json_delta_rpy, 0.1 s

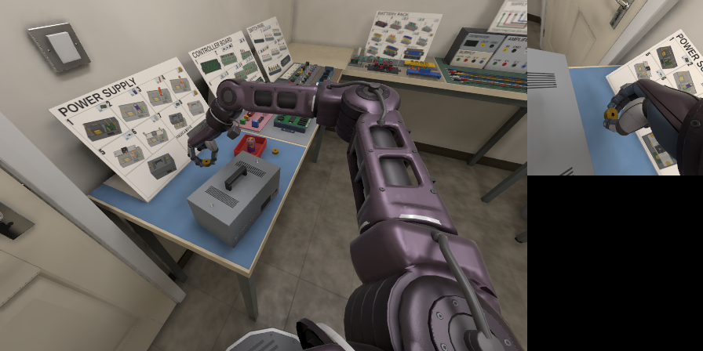R 553 -120 115, 0 -1 -100, 43 90 0, 16, tips 13 25 104, 20 53 105, 5 54 105, -8 34 48, -18 34 44. Base. Head -31 46. Camera 121 -44 482, 60 -36 -72, -51 -86 0

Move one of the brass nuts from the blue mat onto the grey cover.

{"arm": {"position": {"x": -17.3, "y": 5.1, "z": 6.8}, "rotation": {"roll": 0.1, "pitch": 0.0, "yaw": 9.0}, "grip": 0.01}}
